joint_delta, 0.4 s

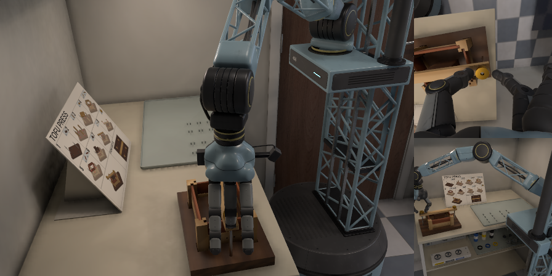R joints -39 61 26 60 -25 64 -14, 614 679 166, 1 0 -100, 21 98 0, 39, tips 0 -32 175, 30 124 157, 0 31 178, -30 125 157. Torso joints 580. Camera 752 1290 687, -13 -87 -48, -98 18 -4

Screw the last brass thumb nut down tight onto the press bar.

R534514575504429514115501t500500500i500500500m500499500r500499501
